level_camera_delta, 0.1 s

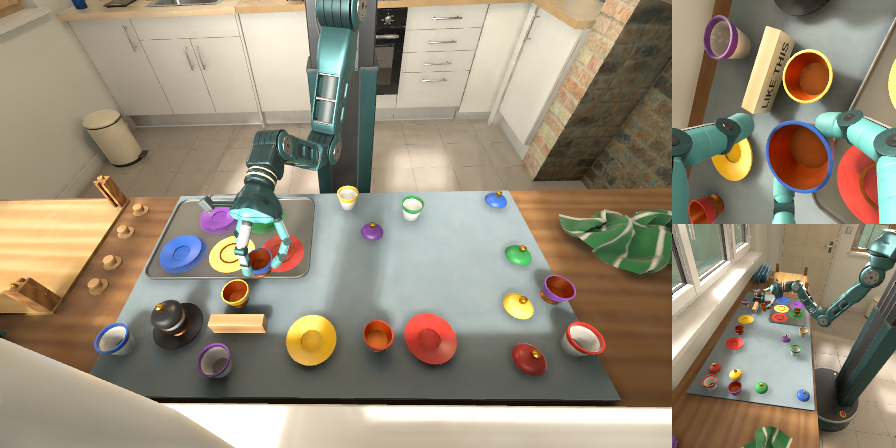R -183 509 349, -12 83 -55, 17 56 81, 57, tips 0 -36 152, 32 19 152, -32 18 153. Base. Camera 628, -3 75 66, 100 4 0

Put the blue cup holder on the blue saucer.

R447499519500512500486t500500500i489494497m510494498 B500500500
